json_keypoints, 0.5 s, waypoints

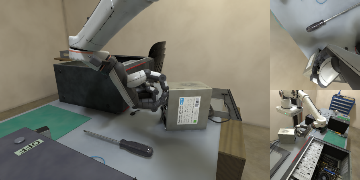R 423 461 142, 51 -86 0, 4 2 -100, 0, tips 24 51 155, 27 77 157, 9 62 105, -14 57 94, -30 55 84. Camera -50 318 314, 82 46 -33, 49 -87 -1
{"arm": {"points": [361.4, 564.6, 141.9, 422.4, 461.2, 152.1, 423.2, 461.7, 132.1], "thumb": [24.2, 50.9, 154.9], "index": [26.6, 76.6, 156.6], "middle": [8.8, 61.7, 105.4], "ring": [-13.9, 57.0, 93.5], "little": [-30.0, 55.1, 84.4]}}

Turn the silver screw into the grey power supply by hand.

{"arm": {"points": [360.5, 564.1, 141.5, 417.6, 458.5, 150.9, 426.3, 463.6, 133.0], "thumb": [24.8, 56.5, 153.0], "index": [26.5, 73.8, 154.9], "middle": [9.0, 61.4, 102.7], "ring": [-13.9, 57.0, 91.0], "little": [-30.3, 56.0, 82.2]}}
